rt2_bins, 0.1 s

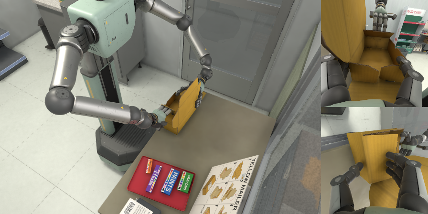R 496 -156 929, 7 71 -70, 2 70 71, 55, tips 0 -37 145, 23 35 146, 0 36 147, -23 36 146. L 523 37 912, -6 -100 -6, -100 6 2, 110, tips 0 64 145, 23 -63 146, 0 -63 147, -23 -63 147. Base. Camera 888 -810 1934, -35 54 -77, 86 52 -3

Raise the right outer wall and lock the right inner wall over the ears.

0 128 128 128 128 128 128 144 128 128 128 128 128 128 128 128 128 128 128 128 128 128 128 128 128 128 38 128 128 128 128 128 128 128 128 128 128 128 128 128 128 128
